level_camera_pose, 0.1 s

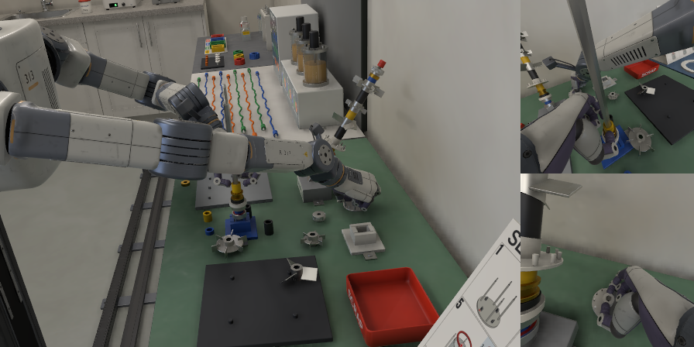R 175 605 1068, 1 89 45, 100 0 -2, 8, tips 18 31 106, 18 63 108, 6 45 63, -11 43 56, -22 42 51. L -93 506 989, -3 88 -47, -100 1 10, 13, tips 18 -27 107, 17 -67 108, 6 -44 74, -10 -41 65, -22 -39 59. Camera 612, -4 43 90, 100 9 0
R544651517501589545600500498008t500500500i500500500m500500500r500500500l500500500 L477627497497588453400501510013t500500500i500500500m500500500r500500500l500500500

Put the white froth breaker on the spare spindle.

R544649517501589545600500498000t500506497i501493497 L477624500497588453400501510014i500500501r500500501
